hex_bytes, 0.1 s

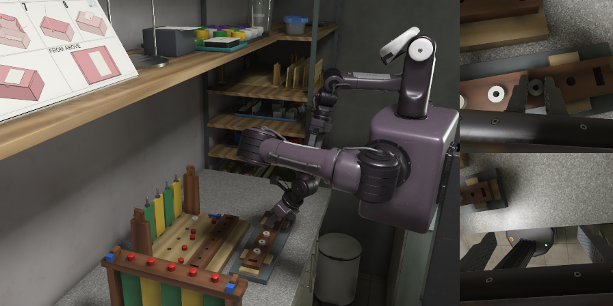R 329 596 1538, -20 96 -22, 43 28 86, 110. L 142 764 1274, -46 82 33, 58 0 81, 21. Base. Camera 828, 0 37 93, 100 0 0

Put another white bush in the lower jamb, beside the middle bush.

8008008008008008000007F580080E800800800FFE800800800
